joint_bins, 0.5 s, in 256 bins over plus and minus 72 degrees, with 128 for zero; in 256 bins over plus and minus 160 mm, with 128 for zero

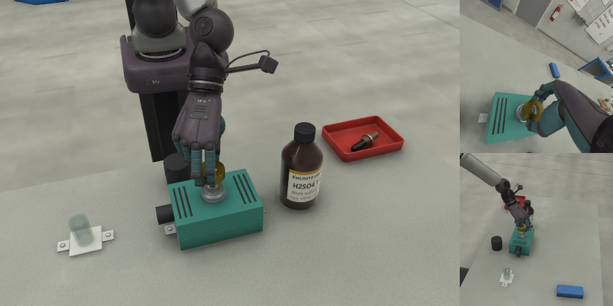R joints 5 25 17 106 120 -32 -97, 574 22 133, 0 0 -100, 89 -46 -1, 40, tips 15 18 124, 24 74 125, 6 73 126, -10 43 56, -22 42 51. Torso joints 633. Camera 1085 -68 587, -76 19 -63, 26 96 -3

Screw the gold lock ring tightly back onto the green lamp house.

128 128 128 128 127 129 129 69 128 128 128 128 128 128 128 128 128 128 128 128 128 128 128 128
